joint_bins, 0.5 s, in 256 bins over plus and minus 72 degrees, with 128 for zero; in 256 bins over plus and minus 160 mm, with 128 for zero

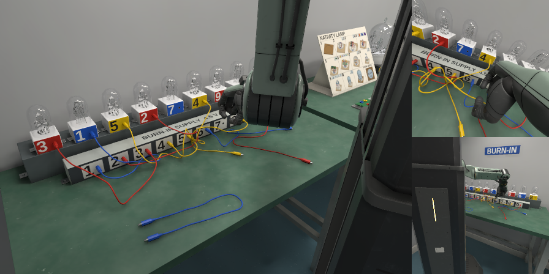R joints 82 4 86 37 -73 -44, 285 -415 93, 17 21 -96, 78 -63 0, 13, tips 22 34 129, 23 79 130, 8 52 89, -14 48 79. Torso joints 836. Base. Camera 9 427 554, 34 -79 -51, -92 -39 0

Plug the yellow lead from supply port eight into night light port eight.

122 114 144 126 138 154 34 128 128 128 127 128 128 128 128 128 128 128 128 128 128 128 128
